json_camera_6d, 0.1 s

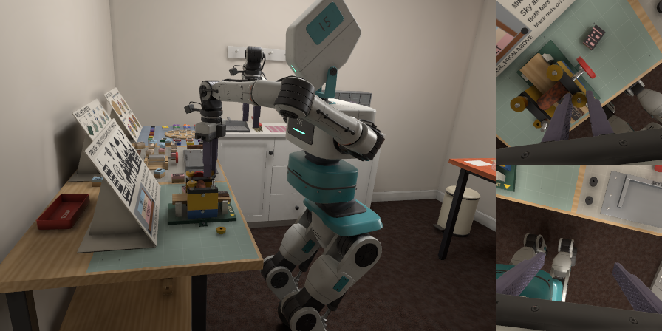R 9 -179 1347, -5 95 31, -29 -31 91, 128. L -125 19 1080, -6 95 31, 33 -28 90, 27. Base. Camera 1327, 5 -95 -31
{"right": {"position": [0.009, -0.179, 1.347], "rotation": [-0.955, 0.042, -0.294, -0.293, -0.308, 0.905], "gripper": 0.128}, "left": {"position": [-0.125, 0.019, 1.080], "rotation": [-0.943, -0.154, 0.295, 0.328, -0.276, 0.903], "gripper": 0.027}, "base": [0.000, 0.000, 0.000]}

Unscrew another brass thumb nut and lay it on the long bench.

{"right": {"position": [0.009, -0.179, 1.347], "rotation": [-0.955, 0.042, -0.295, -0.293, -0.308, 0.905], "gripper": 0.128}, "left": {"position": [-0.125, 0.018, 1.079], "rotation": [-0.981, 0.012, -0.194, -0.187, -0.315, 0.930], "gripper": 0.000}, "base": [0.000, 0.000, 0.000]}
